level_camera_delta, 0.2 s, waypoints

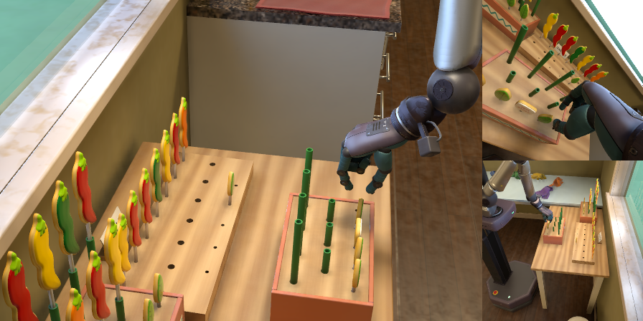R 215 681 943, 1 99 11, -98 -2 21, 10, tips 15 29 124, 15 65 125, 7 44 73, -10 41 65, -22 40 58. Base. Camera 863, 1 56 83, 100 -2 0

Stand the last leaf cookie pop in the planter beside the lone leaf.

R479443512500500500500t500500501i500500500m500500502r500499501l500499501 B500500500
